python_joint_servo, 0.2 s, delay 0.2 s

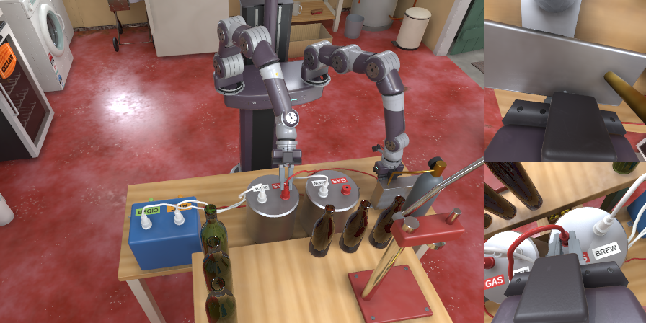R joints -21 16 52 70 -86 21 109, 601 -66 983, 70 -12 -71, -17 -99 0, 16. L joints 22 69 -9 92 6 20 -28, 514 368 795, 13 1 -99, 0 -100 -1, 17. Torso joints 715. Base. Camera 1293 -302 1860, -68 9 -72, 14 99 -1
right.servo_j([-0.370, 0.278, 0.902, 1.224, -1.504, 0.374, 1.902])
right.gripper.move(0.016)
left.servo_j([0.392, 1.210, -0.158, 1.614, 0.108, 0.355, -0.489])
left.gripper.move(0.017)
torso.move(0.715)
base.move(0.000, 0.000, 0.000)

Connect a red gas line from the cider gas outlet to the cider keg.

right.servo_j([-0.370, 0.272, 0.903, 1.226, -1.504, 0.373, 1.903])
right.gripper.move(0.036)
left.servo_j([0.393, 1.200, -0.154, 1.632, 0.114, 0.341, -0.496])
left.gripper.move(0.036)
base.move(0.000, 0.000, 0.001)
